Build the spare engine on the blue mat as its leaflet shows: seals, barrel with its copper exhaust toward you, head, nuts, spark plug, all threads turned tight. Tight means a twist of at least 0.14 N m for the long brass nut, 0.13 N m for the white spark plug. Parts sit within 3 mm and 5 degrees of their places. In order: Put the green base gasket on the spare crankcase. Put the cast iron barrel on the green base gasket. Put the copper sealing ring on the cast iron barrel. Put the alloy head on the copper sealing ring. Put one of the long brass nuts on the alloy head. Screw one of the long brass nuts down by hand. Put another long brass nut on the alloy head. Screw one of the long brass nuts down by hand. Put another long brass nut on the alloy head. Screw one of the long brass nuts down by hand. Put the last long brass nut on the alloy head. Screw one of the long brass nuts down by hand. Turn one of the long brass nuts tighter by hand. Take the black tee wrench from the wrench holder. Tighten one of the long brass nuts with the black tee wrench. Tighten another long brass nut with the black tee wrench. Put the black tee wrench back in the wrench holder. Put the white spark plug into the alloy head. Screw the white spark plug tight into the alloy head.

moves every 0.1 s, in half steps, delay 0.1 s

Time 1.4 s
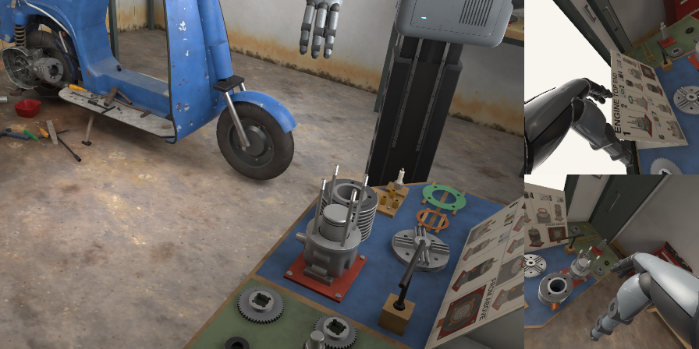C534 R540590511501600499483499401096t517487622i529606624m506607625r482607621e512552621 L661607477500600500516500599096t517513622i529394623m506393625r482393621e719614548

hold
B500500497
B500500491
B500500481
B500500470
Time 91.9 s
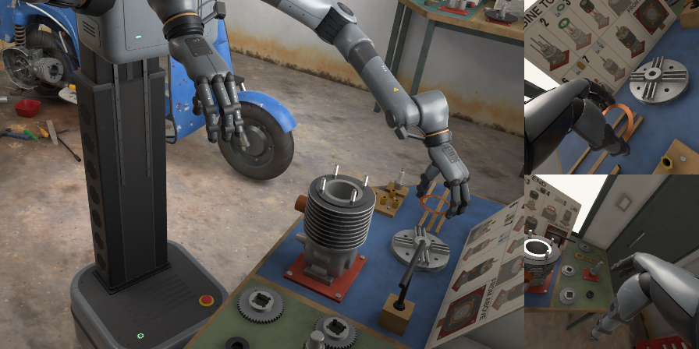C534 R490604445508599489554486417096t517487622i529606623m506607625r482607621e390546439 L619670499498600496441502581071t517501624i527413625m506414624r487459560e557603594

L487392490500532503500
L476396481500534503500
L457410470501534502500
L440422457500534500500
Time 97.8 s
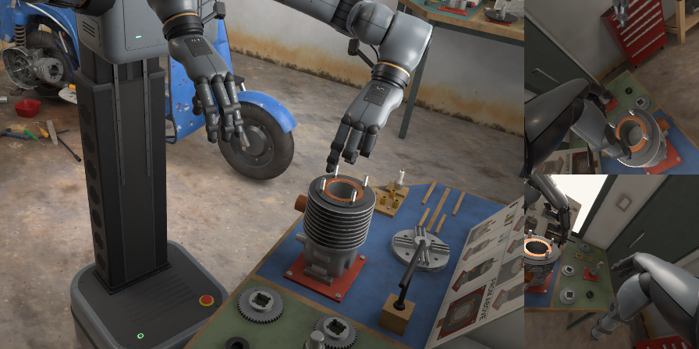C534 R490604445508599489554486417096t517487622i529606623m506607625r482607621e390546439 L551620452495600501549502587069t517510623i529396624m506452590r487460567e561590558

Lm500504489
Li500499500m500501494
Lm500500495
hold
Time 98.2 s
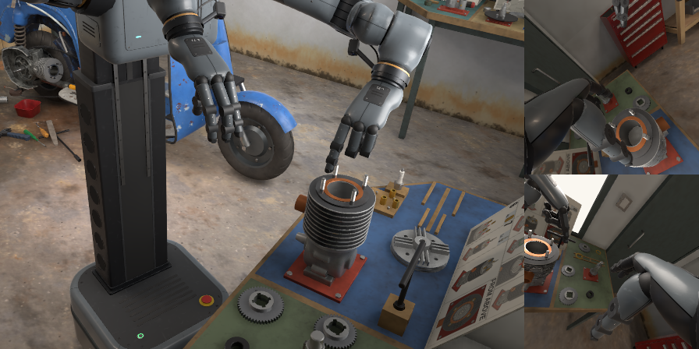C534 R490604445508599489554486417096t517487622i529606623m506607625r482607621e390546439 L551620452495600501549502587071t516513622i529394623m506456577r487460567e561590558

hold
L512502506500496500500t501499501i500502501
L528506511500488497500t501495502i500503501
L556512518500476497500t500496501i499504501e508494531
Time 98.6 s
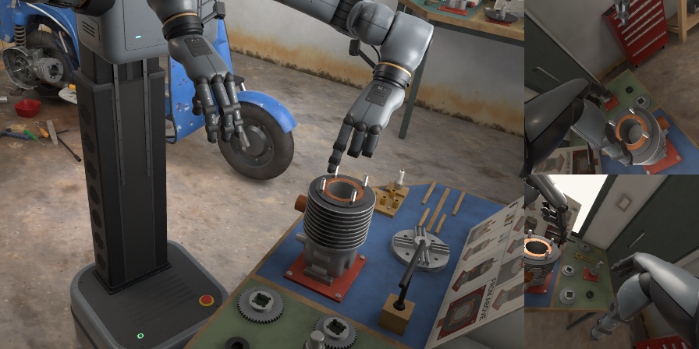C534 R489604445508599489554486417096t517487622i529606623m506607625r482607621e390546439 L554621453496600501545501589069t517511622i529397624m506456575r487460567e562590560

L578516527500466500500t500493501i500505500
L597518532500458500500i500503500
L606522535500452497500t500493500i500505499
L609528535500448497500t500491501i499509500
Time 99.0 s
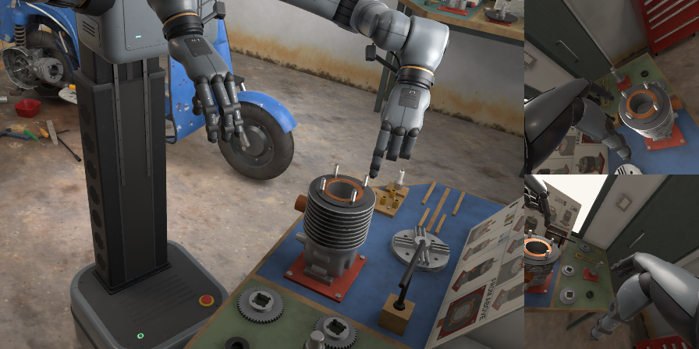C534 R490604445508599489554486417096t517487622i529606623m506607625r482607621e390546439 L574625460497600500516501599058t517504624i528403625m506456575r487460567e563590569

L606536535500446497500t500494499i499511500
L597550532500444497500t500493499i499510500
L587566530500440497500t500491500i500505500
L572580523500440497500t500496500i500504500
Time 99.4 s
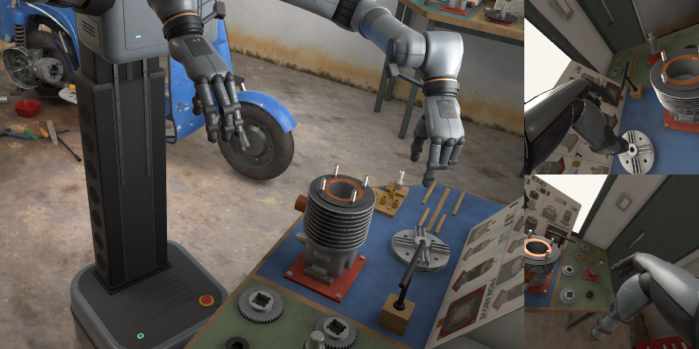C534 R490604445508599489554486417096t517487622i529606623m506607625r482607621e390546439 L596636467498600499473500596041t517494624i527415625m506456575r487460567e563593576

L555590516500444497500t500497500i500505500
L536594511502448496500t500498500
L519590506502454496500i500504500
L507578502500464497500i500502500e484538485
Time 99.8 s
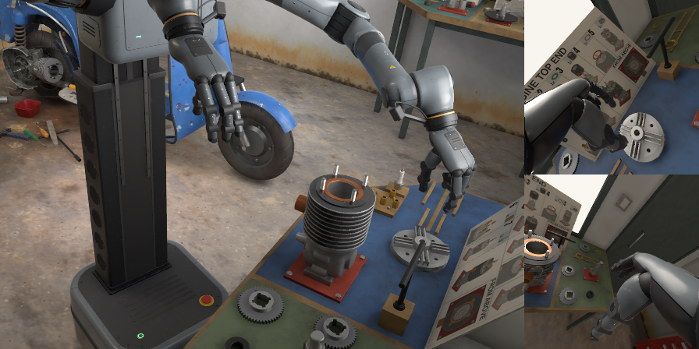C534 R490604445508599489554486417096t517487622i529606623m506607625r482607621e390546439 L605655470499600500438499579036t517490624i527420625m506456575r487460567e559602574

L502564499500472497500t500498500e483530488
L500544500500480497500t499497500
L497528500499488498500t499497500
L497514500i500504500m500500499r500500499
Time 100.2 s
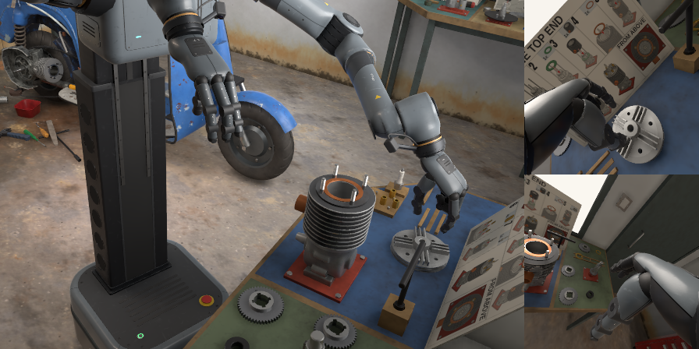C534 R490604445508599489554486417096t517487622i529606623m506607625r482607621e390546439 L606666470500600500426500568032t517488624i526421625m506456575r487460567e557607572

Li500500499r500499500
L500500500i500499500r500500501
Lr500500501
L500500500m500500501
